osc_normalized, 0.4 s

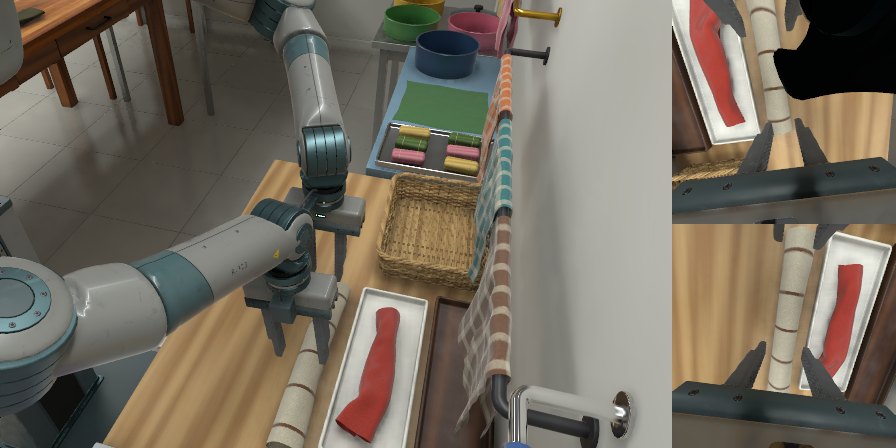R 609 -49 902, 10 0 -99, 99 0 10, 63. L 604 115 920, 3 0 -100, -100 0 -3, 39. Base. Camera 764 -516 1616, -17 73 -67, 97 25 3

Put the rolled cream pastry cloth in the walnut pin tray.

[-0.036, 0.205, -0.057, -0.005, -0.177, -0.002, -0.03, -0.029, 0.337, 0.158, 0.003, -0.202, 0.000, 0.39, 0.000, 0.000, 0.000]
